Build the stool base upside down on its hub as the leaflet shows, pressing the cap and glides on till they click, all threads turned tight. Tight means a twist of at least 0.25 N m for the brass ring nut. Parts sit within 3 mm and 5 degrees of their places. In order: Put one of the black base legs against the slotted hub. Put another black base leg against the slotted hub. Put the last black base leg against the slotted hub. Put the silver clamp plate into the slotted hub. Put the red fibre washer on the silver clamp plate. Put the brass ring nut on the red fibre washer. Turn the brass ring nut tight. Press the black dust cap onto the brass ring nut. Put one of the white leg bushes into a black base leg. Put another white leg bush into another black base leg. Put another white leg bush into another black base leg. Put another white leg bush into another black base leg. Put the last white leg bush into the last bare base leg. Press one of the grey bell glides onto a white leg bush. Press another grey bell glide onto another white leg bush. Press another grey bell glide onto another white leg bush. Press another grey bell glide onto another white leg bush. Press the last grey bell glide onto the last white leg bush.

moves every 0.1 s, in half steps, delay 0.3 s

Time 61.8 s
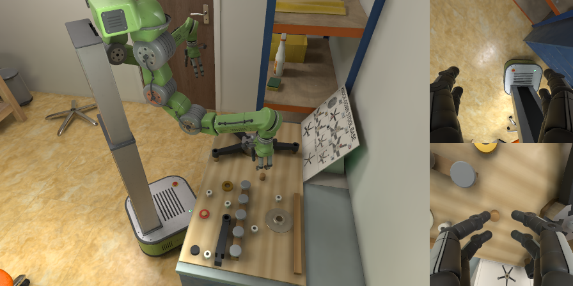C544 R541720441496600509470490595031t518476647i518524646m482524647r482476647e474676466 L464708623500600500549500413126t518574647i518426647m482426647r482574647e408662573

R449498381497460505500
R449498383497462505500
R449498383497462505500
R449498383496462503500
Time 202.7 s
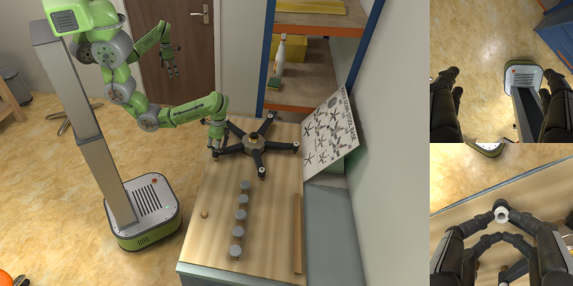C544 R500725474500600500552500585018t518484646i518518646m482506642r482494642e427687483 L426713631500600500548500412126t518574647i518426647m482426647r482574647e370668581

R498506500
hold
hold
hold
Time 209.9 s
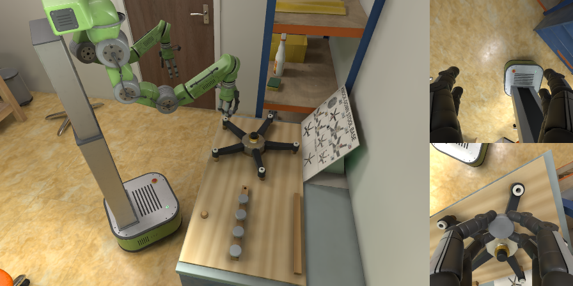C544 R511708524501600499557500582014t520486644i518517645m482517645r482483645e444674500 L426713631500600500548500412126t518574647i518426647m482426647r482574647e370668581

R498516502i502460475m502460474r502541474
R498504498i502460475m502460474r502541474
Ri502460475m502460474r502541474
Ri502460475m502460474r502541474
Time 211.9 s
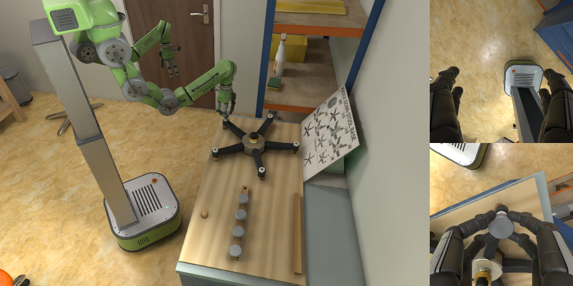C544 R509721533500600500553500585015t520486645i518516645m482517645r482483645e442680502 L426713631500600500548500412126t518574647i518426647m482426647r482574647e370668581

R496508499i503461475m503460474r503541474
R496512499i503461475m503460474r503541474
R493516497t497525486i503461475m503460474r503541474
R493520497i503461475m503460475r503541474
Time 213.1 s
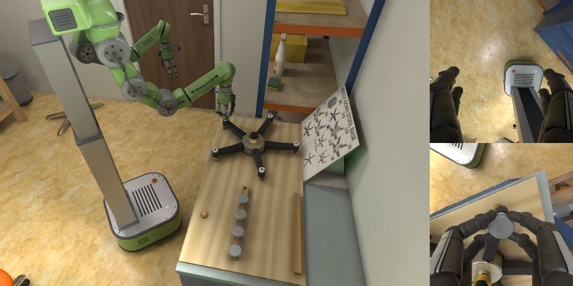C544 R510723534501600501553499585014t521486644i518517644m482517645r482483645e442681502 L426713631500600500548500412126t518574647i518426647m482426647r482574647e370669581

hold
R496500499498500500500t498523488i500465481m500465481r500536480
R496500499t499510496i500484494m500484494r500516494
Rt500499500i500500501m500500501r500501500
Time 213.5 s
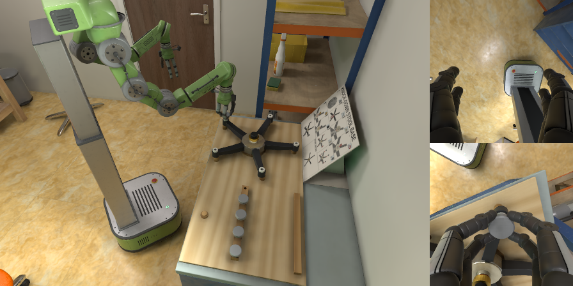C544 R509723533500600501553499585014t521486644i518517644m482517645r482483645e442681502 L426713631500600500548500412126t518574647i518426647m482426647r482574647e370668581

R496502499t500499500i500501500m500501500r500499500
Rt500499500i500501500m500501500r500499500
R497498496500500502500t500499499i500501499m500501499r500499499
R499474492500502502500t499495500i500504500m500504500r500497500
R501450482500504500500t499486501i500512500m500512500r500488500
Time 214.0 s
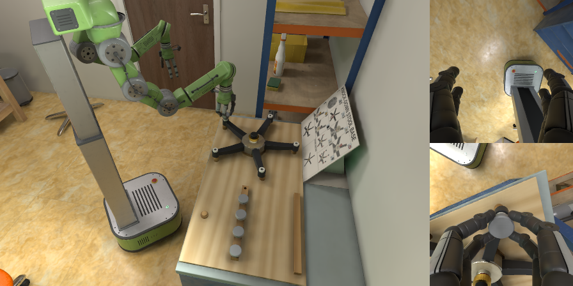C544 R509723533501600500553500585019t521484645i518519645m482519646r482481646e441681502 L426713631500600500548500412126t518574647i518426647m482426647r482574647e370668581

R507454442500508500500t498477502i500520501m500520501r500480501
R510472397500514500500t498484502i500515501m500515501r500485501
R512486374500518500500t499493501i500508501m500507501r500492501
R515494368498518500500i500501500r500499500
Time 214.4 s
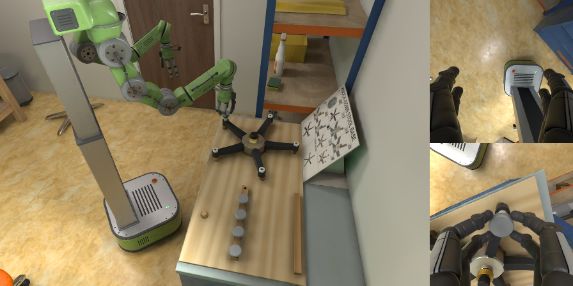C544 R510716530500600500555500584036t520475645i518526645m482526646r482474646e442678500 L426713631500600500548500412126t518574647i518426647m482426647r482574647e370668581

R517500368498518502500t500501500
R516500370498518502500
R516498370498520500500
R515498368498520498500
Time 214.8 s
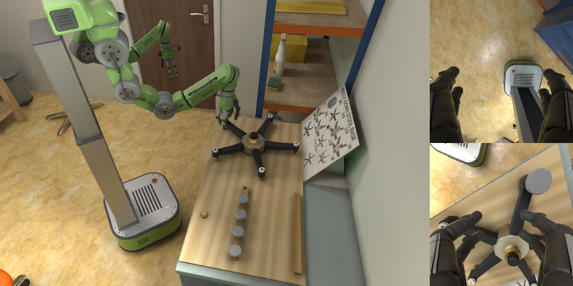C544 R513714503500600501565499576058t519463647i518537646m482537647r482463647e441678490 L426713631500600500548500412126t518574647i518426647m482426647r482574647e370668581

R513498368498518500500
R514498370498518500500
R515498368496520499500
R515498368496518499500
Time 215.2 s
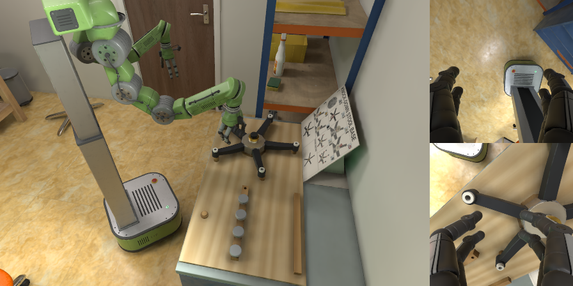C544 R516714475500600501575500566058t519463647i518537646m482537647r482463646e445677481 L426713631500600500548500412126t518574647i518426647m482426647r482574647e370668581

R516496370498518500500
R516498370498520500500
R514502372498518498500
R512510374498518498500
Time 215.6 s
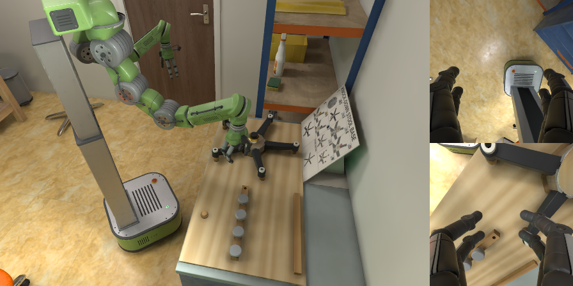C544 R519714446499600500583501555058t519463647i518537646m482537647r482463646e451673469 L426713631500600500548500412126t518574647i518426647m482426647r482574647e370668581

R512526395498516498500
R510542421497512496500
R505546457497506496500
R499538484
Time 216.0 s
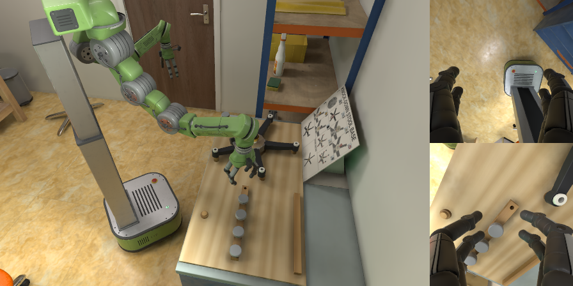C544 R522716419498600500590502543058t519463647i518537646m482537647r482463646e458666455 L426713631500600500548500412126t518574647i518426647m482426647r482574647e370668581

R498522498
hold
Re502480500
hold
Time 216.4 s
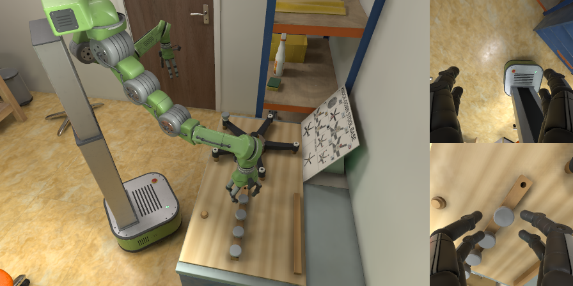C544 R523725410499600500592501539058t519463647i518537646m482537647r482463646e459665452 L426713631500600500548500412126t518574647i518426647m482426647r482574647e370668581

R500498500
R502500502
R505500505500500498500
hold
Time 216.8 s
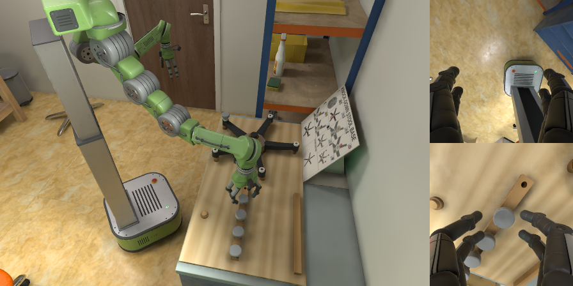C544 R523726410499600500592501539058t519463647i518537646m482537647r482463646e459665452 L426713631500600500548500412126t518574647i518426647m482426647r482574647e370668581

hold
hold
R498510500t500503500i500498500m500497500r500503500
R496524501502500500500t500508500i500492500m500492500r500508500
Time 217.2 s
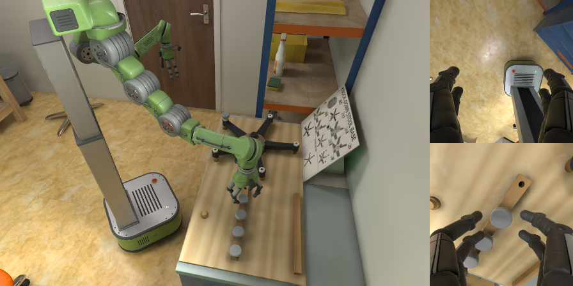C544 R525726411500600499592500539058t519463647i518537646m482537647r482463646e459665452 L426713631500600500548500412126t518574647i518426647m482426647r482574647e370668581

R496528503t500512500i500488500m500488500r500512500
R496524501t500512500i500488500m500488500r500512500
R498512500t500512500i500489500m500488500r500512500
R498504500t500510500i500489500m500488500r500512500
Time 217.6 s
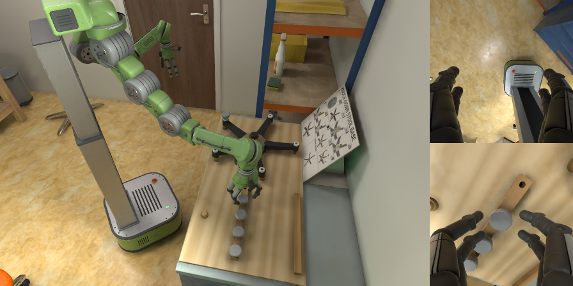C544 R524730411500600500592500539049t519468647i518533646m482533647r482467646e459665452 L426713631500600500548500412126t518574647i518426647m482426647r482574647e370668581

Rt500505500i500494500m500494500r500505500
Rt500500499i500501500m500500499r500505500
Rt500513495i500484494m500482493r500516494
Rt500523489i500469485m500468484r500530485
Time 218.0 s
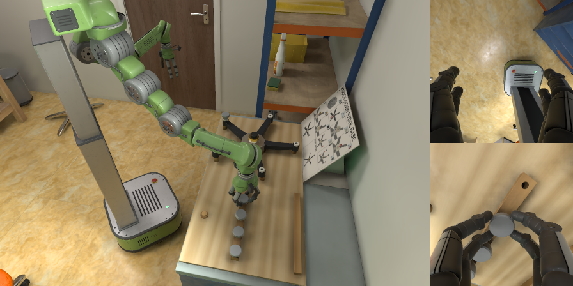C544 R525732411500600500592500539024t519481647i518521647m482520647r482481647e459665452 L426713631500600500548500412126t518574647i518426647m482426647r482574647e370668581

Rt499523490i500468485m500467484r500529485
Ri500471486m500470485
Rt498519492i500473487m500472486
Rt499518492m500472487r500527487
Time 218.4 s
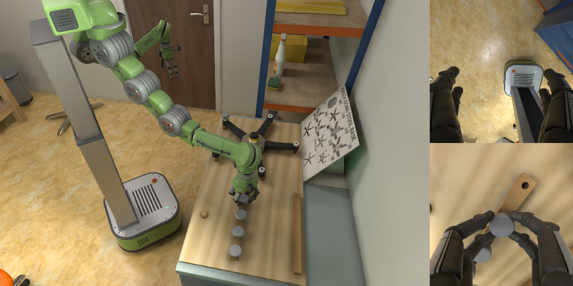C544 R525733411500600500592500539018t520484646i518518646m482517646r482483646e459665452 L426713631500600500548500412126t518574647i518426647m482426647r482574647e370668581

Ri500474488m500473487r500526487
hold
R496482501t498517493i500475489m500474488r500525488
R496458501
R492430513
R481408535t499518492i500474488m500473487r500526487
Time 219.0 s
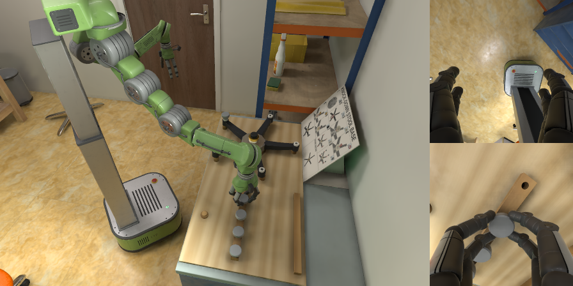C544 R524732411500600500592500539018t520484646i518518646m482517646r482483646e459665452 L426713631500600500548500412126t518574647i518426647m482426647r482574647e370668581

R469410562500498500500t499520491i500471486m500470485r500529485
R459428587500498502500t499523489i500468483m500467483r500532482
R452452607500496502500t498523488i500467482m500466481r500534481
R449474613m500466482r500533482
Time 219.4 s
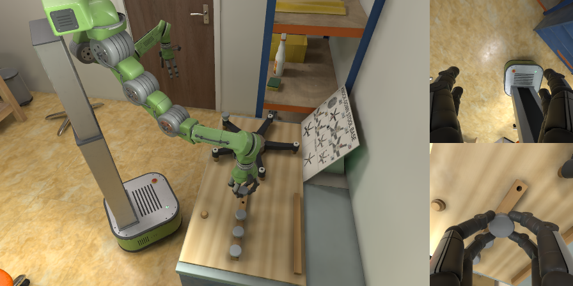C544 R522716416501600500592499540018t520484646i518518646m482517646r482483646e455668457 L426713631500600500548500412126t518574647i518426647m482426647r482574647e370668581

R448490616503496504500t498522489i501467483m501467482
R448498618503496504500
R446500618
R446500616502496502500
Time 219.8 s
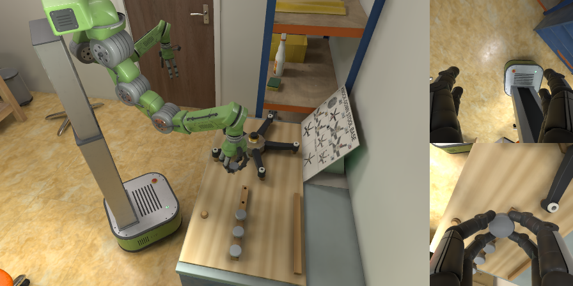C544 R513707439502600499591499542017t520485646i518518645m482517646r482484646e444674470 L426713631500600500548500412126t518574647i518426647m482426647r482574647e370668581

R450506607
R456516592501498504500
R468524566501498504500
R483532535502498502500
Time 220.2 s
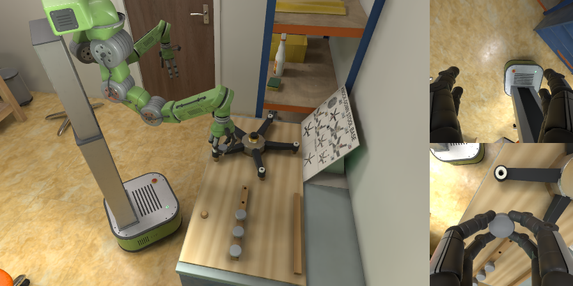C544 R502707464501600499590499544017t520485646i518518645m482517646r482484646e430674481 L426713631500600500548500412126t518574647i518426647m482426647r482574647e370668581

R494530513t498520491i501470485m501470485r501530484
Rt498515494i501476490m501476490r501524489
R498502498i501476490m501476490r501524489
Ri501476490m501476490r501524489
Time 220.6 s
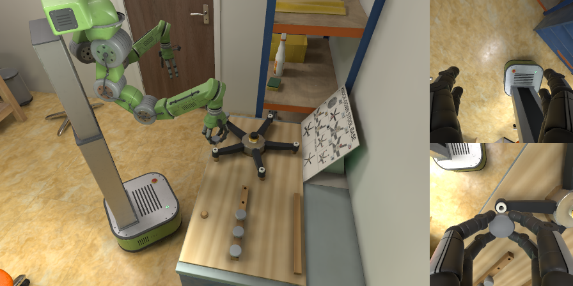C544 R497713476500600499589500545017t520485646i518518646m482517646r482484646e425678484 L426713631500600500548500412126t518574647i518426647m482426647r482574647e370668581

Ri501476489m501476489r501523489
R496500501i501477490m501476490r501523490
R494504503
R492506503t499515494i501477490m501477490r501522490
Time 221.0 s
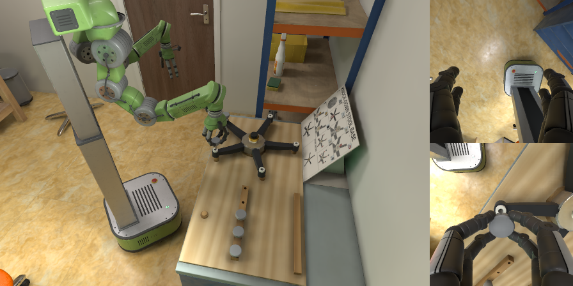C544 R497714476500600500589500545018t519484646i518518646m482517646r482484646e425679484 L426713631500600500548500412126t518574647i518426647m482426647r482574647e370668581

R494508503
R496510501i501478491m501477490r501522490
R498510500i501478491m501477490r501522490e498502500
R498508498i501478490m501477490r501522489e496500501
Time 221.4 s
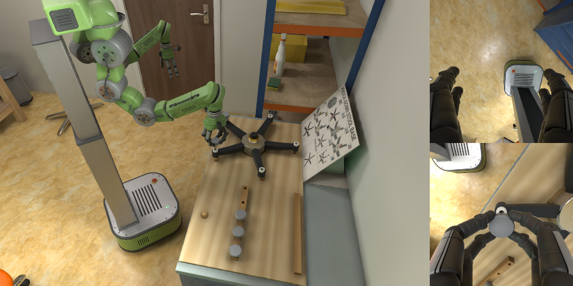C544 R496715476500600500589500545018t519484646i518518646m482517646r482483646e424680484 L426713631500600500548500412126t518574647i518426647m482426647r482574647e370668581

R498510500t498514494i501478490m501477490r501522490e496502501
R498510500i501478490m501478490r501522490e496504501
R498510500i501478490m501477490r501522490e498502500
R498510498t498515494i501477490m501477490r501523489e496502501
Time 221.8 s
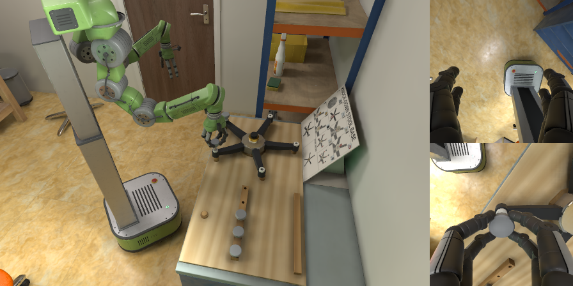C544 R496718477500600500589500545018t520484646i518518646m482517646r482483646e423680484 L426713631500600500548500412126t518574647i518426647m482426647r482574647e370668581

R498510498i501477490m501477490r501523489e494504501
R498510500i501477490m501477490r501523489e496502501
R498510500i501478490m501477490r501523489
R498508500i501478490m501477490r501522489
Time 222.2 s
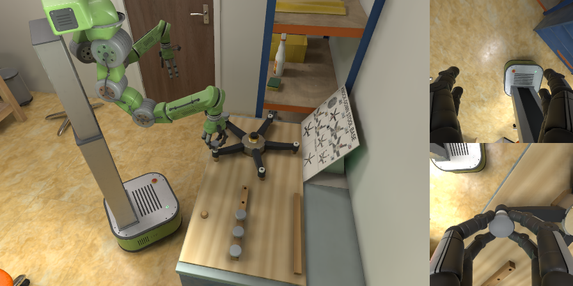C544 R496720477500600500589500545018t519484646i518518646m482517646r482483646e423681484 L426713631500600500548500412126t518574647i518426647m482426647r482574647e370668581

R496508499i501478490m501477490r501522490
R496510499i501478491m501477490r501522490
R494516499t499517492i501474488m501474488r501525487
R494520499500500500500t499519491i501471486m501471486r501529485
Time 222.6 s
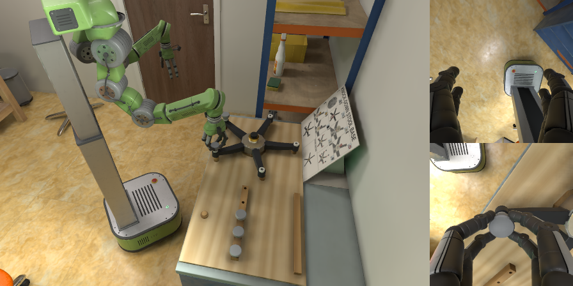C544 R496722477500600500589500545018t519484646i518518646m482517646r482483646e422681484 L426713631500600500548500412126t518574647i518426647m482426647r482574647e370668581

R494524499t498522490i501468484m501468484r501531483
R494526499t499524488i500466482m500465481r500534482
R494526499t499524487i500465481m500464480r500534481
R494526499
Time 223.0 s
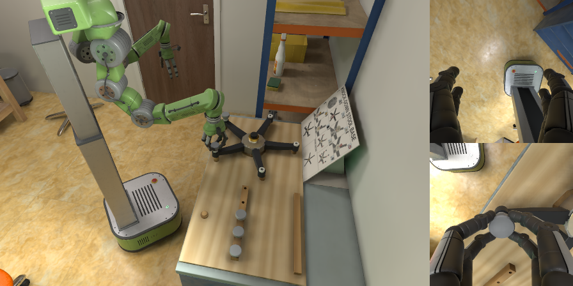C544 R496723477502600500589499545017t520485646i518518645m482517646r482484645e422682484 L425713631500600500548500412126t518574647i518426647m482426647r482574647e370668581

R504502497500500500500t498525487m500463479r500535480
R500500498500500502500i500463479m500462478r500536479
hold
hold
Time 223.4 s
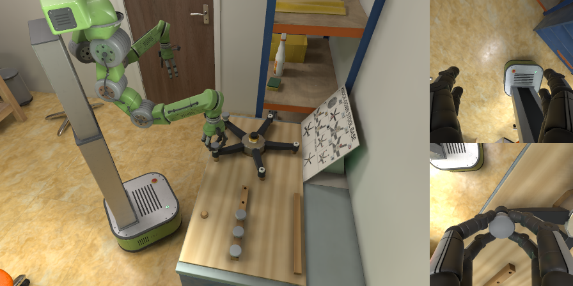C544 R496723477502600500589498545017t520485645i518518645m482517645r482484645e422682484 L425713631500600500548500412126t518574647i518426647m482426647r482574647e370668581

hold
hold
Rt498526486
R496502499500500502500
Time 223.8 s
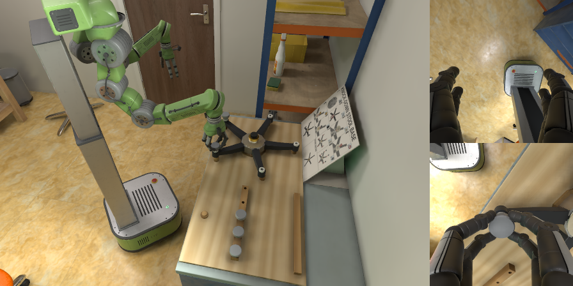C544 R496723477501600500589499545017t520485645i518518645m482517646r482484645e422682484 L426713631500600500548500412126t518574647i518426647m482426647r482574647e370668581

R495502497
R497502496
R497502496
hold
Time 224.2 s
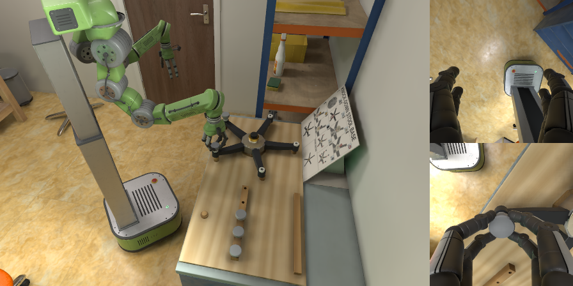C544 R496723477501600500589499545017t520485645i518518645m482517646r482484645e422682484 L426713631500600500548500412126t518574647i518426647m482426647r482574647e370668581

hold
Rt499520491i500471486m500470485r500529486
Rt500507497i500489496m500489496r500511496
Rt500499500i500500501m500500501r500499500
Ri500501500m500501500
Rt499499500i500501500m500501500r500499500
R498498498t499498500i500502500m500502500r500499500
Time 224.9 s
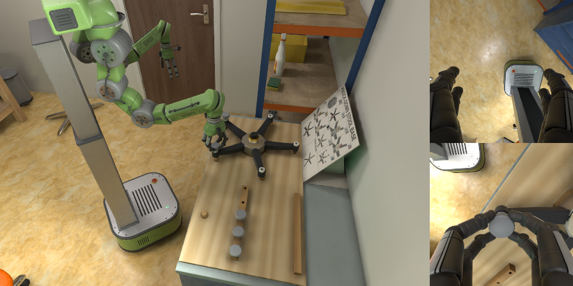C544 R496723476501600500589499546020t520483645i518520646m482518646r482482646e422682484 L426713631500600500548500412126t518574647i518426647m482426647r482574647e370668581

R498484498t499494500i500505500m500506500r500495500
R498468498t499486500i500513500m500513500r500486500
R498464498t499480500i500519500m500519499r500480500
R498470500t499486501i500512500m500513500r500486501
R498482500t499494500
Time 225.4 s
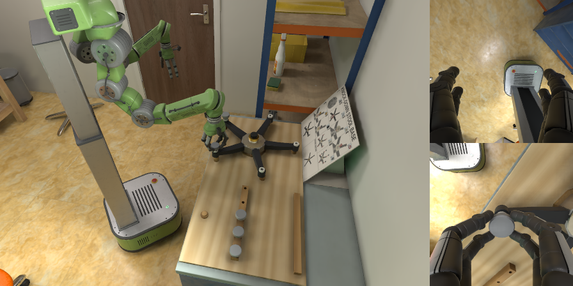C544 R496721476501600500589500545028t520479646i518523646m482522646r482479646e422680484 L426713631500600500548500412126t518574647i518426647m482426647r482574647e370668581

Rt500500501
hold
hold
hold
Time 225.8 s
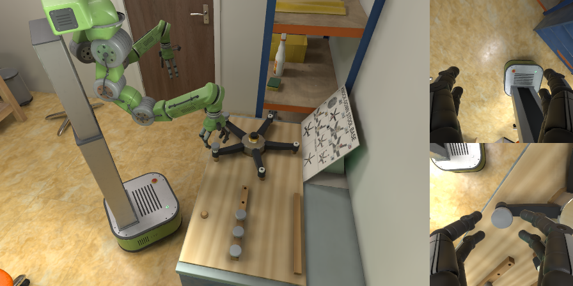C544 R496715476501600500589499545058t518463646i518537646m482537646r482463647e423678484 L426713631500600500548500412126t518574647i518426647m482426647r482574647e370668581

hold
B503498500
B512491500
B523481500
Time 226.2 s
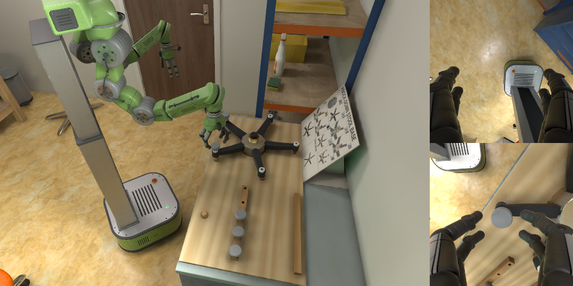C544 R496716476500600500589500545058t519463647i518537646m482537646r482463647e423678484 L426713631500600500548500412126t518574647i518426647m482426647r482574647e370668581

B533472500
B540467500
B544465500
B541466500
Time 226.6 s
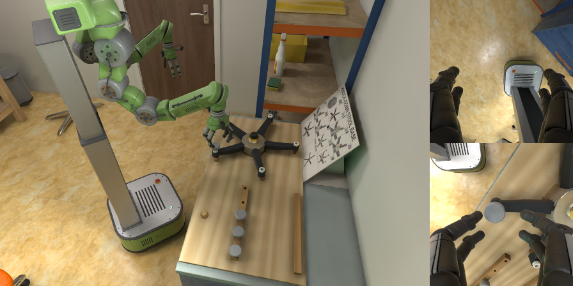C544 R505714474501600500589499546058t519463647i518537646m482537646r482463647e435678482 L435713629501600500548499412126t518574647i518426647m482426647r482574647e381668579

B535471500
B525480500
B513490500
hold
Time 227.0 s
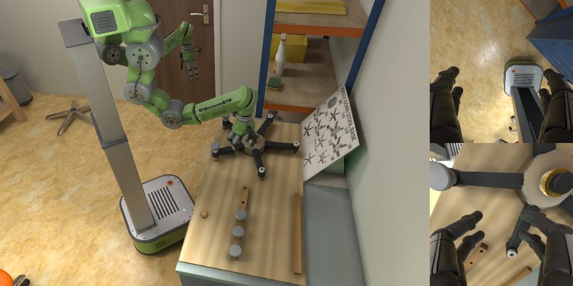C544 R532717470500600500589500546058t519463647i518537646m482537646r482463647e457678478 L461714624499600500548501412126t518574647i518426647m482426647r482574647e403668575

hold
hold
hold
hold
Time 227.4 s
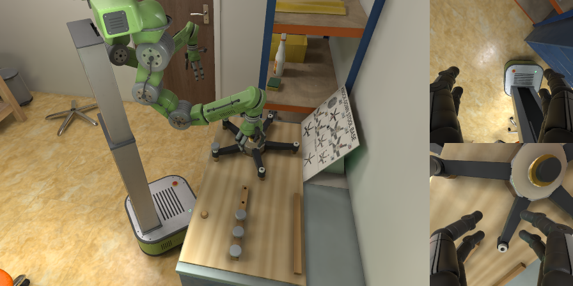C544 R533715469501600500589499545058t519463647i518537646m482537646r482463647e460678477 L463713624500600500548500412126t518574647i518426647m482426647r482574647e407668574

hold
hold
hold
hold
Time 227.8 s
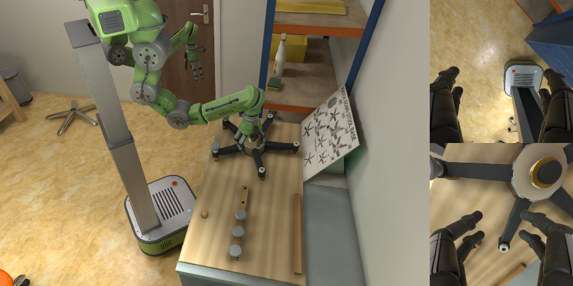C544 R534716469500600500589500545058t519463647i518537646m482537646r482463647e461678477 L464713624500600500548500412126t518574647i518426647m482426647r482574647e407668575

R493498497
R495510479
R495518456e495502493
R490518427500502500500e496498488
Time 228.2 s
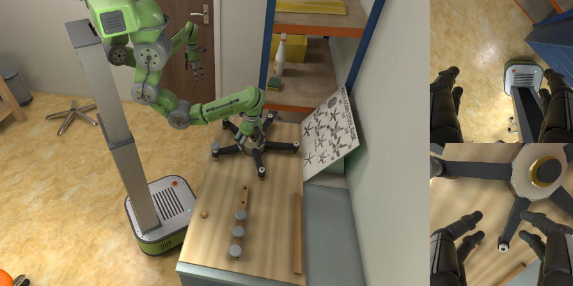C544 R533715469501600500589500545058t519463647i518537646m482537646r482463647e461678477 L463713624500600500548500412126t518574647i518426647m482426647r482574647e407668574

R482512402e499498482
R478504388e503496479
R478500384498502500500
R478498384
